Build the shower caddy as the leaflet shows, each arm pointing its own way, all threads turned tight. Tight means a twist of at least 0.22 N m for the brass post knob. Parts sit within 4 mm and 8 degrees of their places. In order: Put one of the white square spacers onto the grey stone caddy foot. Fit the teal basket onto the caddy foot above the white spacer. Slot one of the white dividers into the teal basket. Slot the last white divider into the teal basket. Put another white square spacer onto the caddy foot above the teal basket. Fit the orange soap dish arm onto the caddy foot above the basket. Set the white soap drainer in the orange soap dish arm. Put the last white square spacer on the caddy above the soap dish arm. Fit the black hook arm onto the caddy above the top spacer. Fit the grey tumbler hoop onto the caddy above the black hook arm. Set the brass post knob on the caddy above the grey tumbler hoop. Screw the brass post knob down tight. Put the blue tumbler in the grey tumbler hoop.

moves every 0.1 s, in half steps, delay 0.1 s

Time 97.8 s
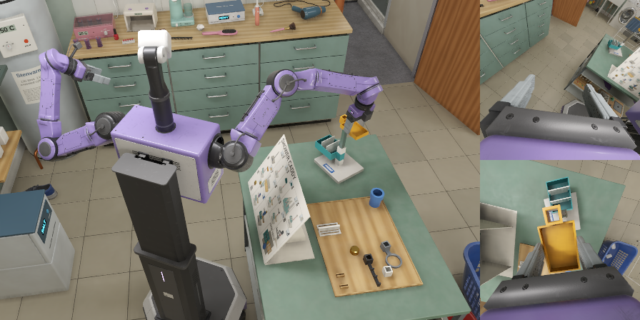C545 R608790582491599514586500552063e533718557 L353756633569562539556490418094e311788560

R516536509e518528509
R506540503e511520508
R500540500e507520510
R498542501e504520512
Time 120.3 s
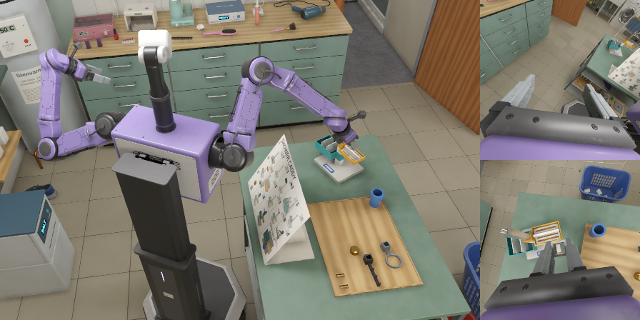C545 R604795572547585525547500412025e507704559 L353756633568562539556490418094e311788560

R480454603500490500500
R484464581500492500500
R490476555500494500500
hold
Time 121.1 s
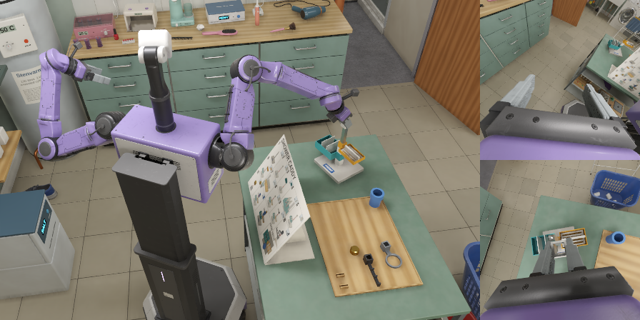C545 R600788588545585528553500415025e500706563 L353756633568562539556490418094e311788560

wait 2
R509502520
R516504539
R520512551
R518520547
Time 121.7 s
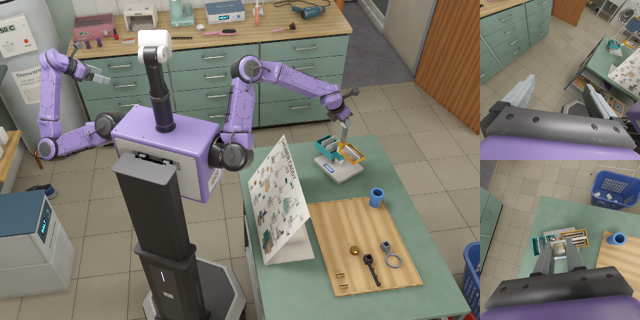C545 R602789591545585528553500415025e502708565 L353756633568562539556490418094e311788560

R511532530e515526519
R506540515
R502544504
R500546500
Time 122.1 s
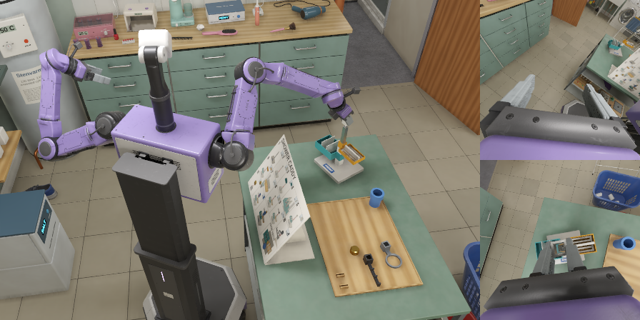C545 R604794597545585528553500415025e505712567 L353756633568562539556490418094e311788560

R499560498
R500578500
R500592500e537530510
R500596500e538534512
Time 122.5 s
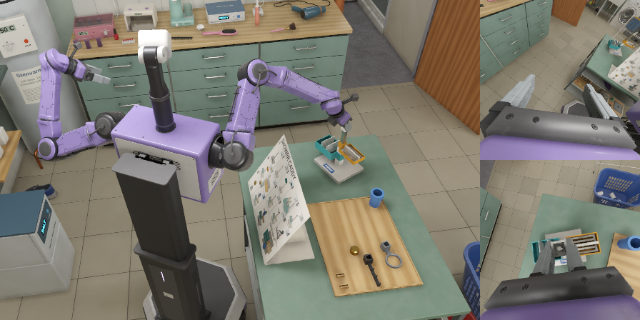C545 R604804597545585528553500415025e509715568 L353756633569562539556490418094e311788560

R500582500
R500560500
R500534500
hold
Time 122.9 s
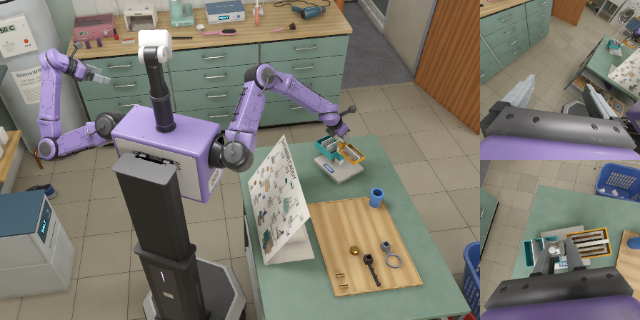C545 R604817597545585528552500415025e514719570 L353756633568562539556490418094e311788560

hold
hold
hold
hold
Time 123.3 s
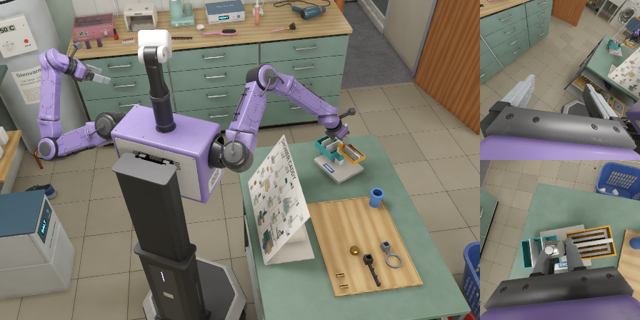C545 R604818597545585528553500415025e514719570 L353756633568562539556490418094e311788560

hold
hold
hold
hold
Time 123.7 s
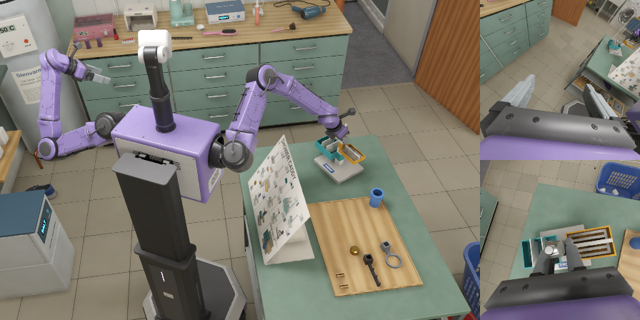C545 R604818596545585528553500415025e514719570 L353756633568562539556490418094e311788560

hold
hold
hold
hold
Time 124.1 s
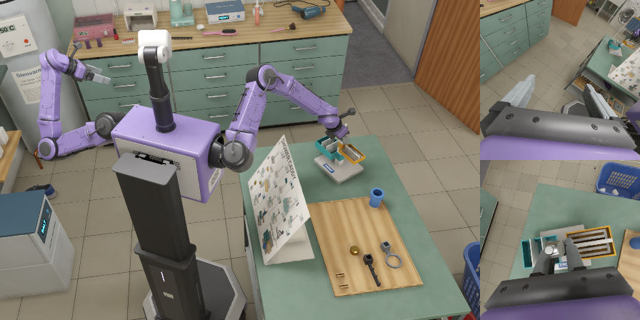C545 R604818596545585528553500415025e514719570 L353756633568562539556490418094e311788560

hold
hold
hold
hold
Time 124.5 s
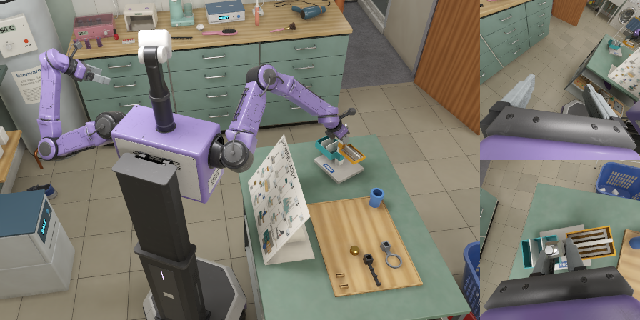C545 R604818596545585528553500415025e514719570 L353756633568562539556490418094e311788560

hold
hold
hold
hold
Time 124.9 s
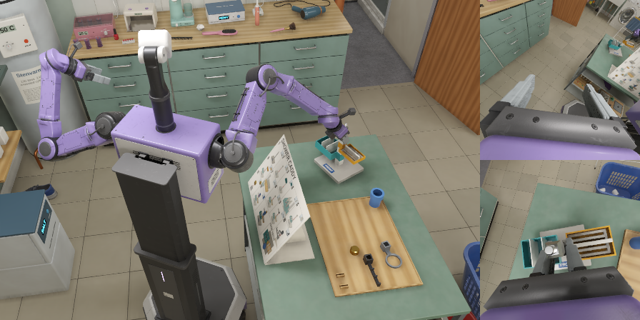C545 R604818596545585528553500415025e514719570 L353756633568562539556490418094e311788560

hold
hold
hold
hold
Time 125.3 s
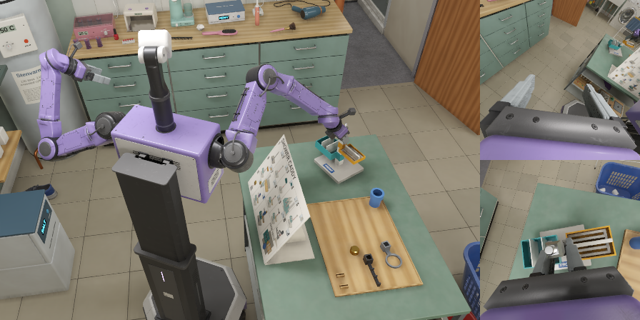C545 R604818596545585528553500415025e514719570 L353756633568562539556490418094e311788560

hold
hold
hold
R500500500500500500519
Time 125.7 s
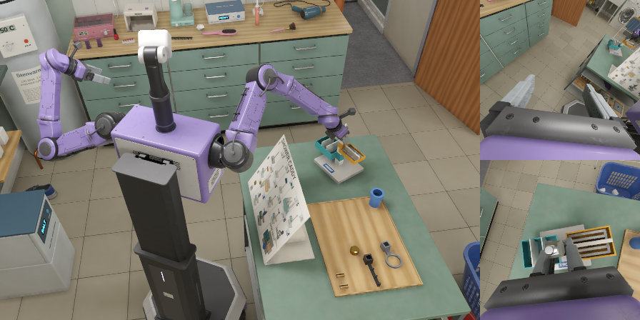C545 R604818596545585528553500415025e514719570 L353756633568562539556490418094e311788560

hold
hold
hold
hold
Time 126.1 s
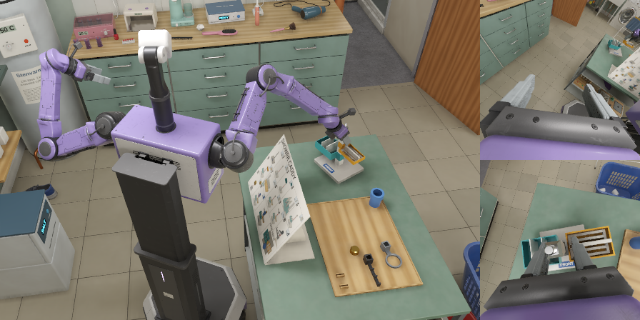C545 R604818597545585528553500415044e514719570 L353756633568562539556490418094e311788560

hold
R499498498
R489480492
R478458484
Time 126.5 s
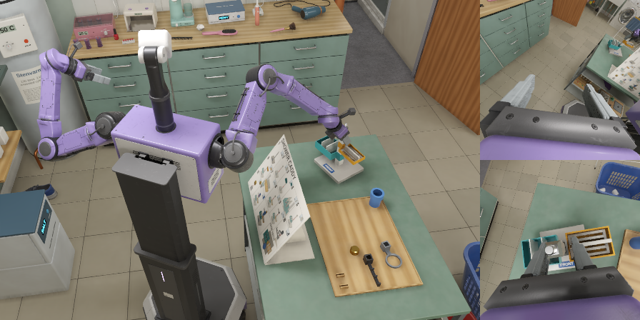C545 R604818596545585528553500415044e514719569 L353756633568562539556490418094e311788560

R463430477e446452483
R453414466e433444476
R453424441496490505500e450440465
R462450411492480511500e484442452
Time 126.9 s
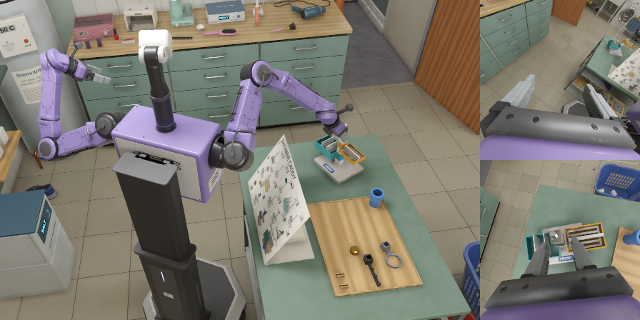C545 R598807593545585528553500415044e505710566 L353756633568562539556490418094e311788560

R476488386489470517500e526452446
R488514371485464519500e552464445
R494532365483460520500e569478450
R496538364483460518500e575490454
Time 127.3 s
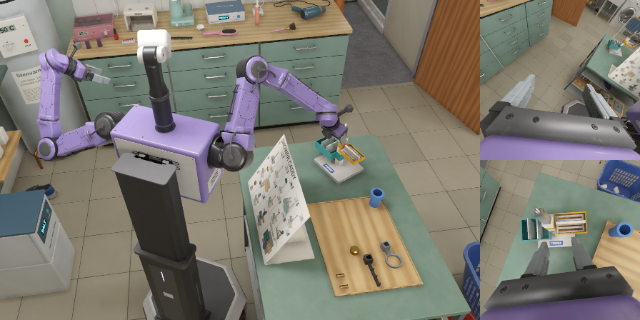C545 R594804575534590529566500425044e510703557 L353756633569562539556490418094e311787560

R498542363483460518500e576502460
R501542364482460517500
R505544364479460516500
R509546364478460514500
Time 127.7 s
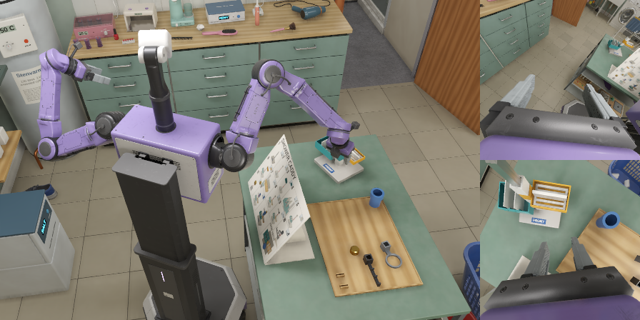C545 R593811553518595526581500442044e523704550 L353756633569562539556490418094e311788560

R511546363477462512500e572532473
R514546364478462509500e572538473
R517546365477462508500e570544474
R519548365477462508500e571548472
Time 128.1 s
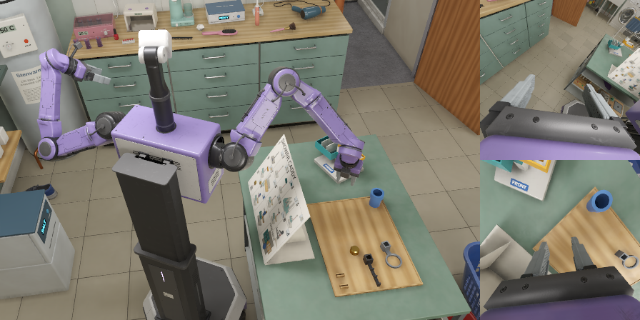C545 R595818530507598517592500461044e535710545 L353756633569562539556490418094e311788560

R524548365478464505500e567552469
R527550366478464505500
R529550367477466503500
R533550370477466503500
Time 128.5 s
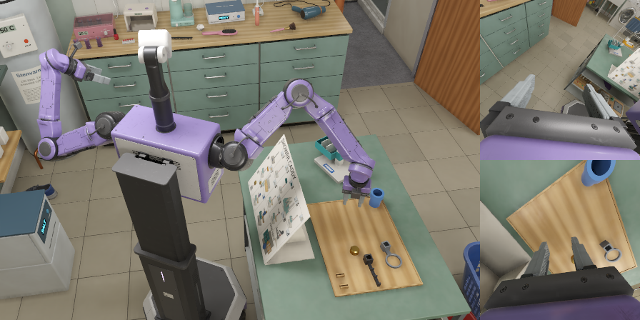C545 R599826508501600505598500481044e546718539 L353756633569562539556490418094e311788560

R535550369478466501500
R536550370478464501500
R534550376478466498500
R532546386480468497500
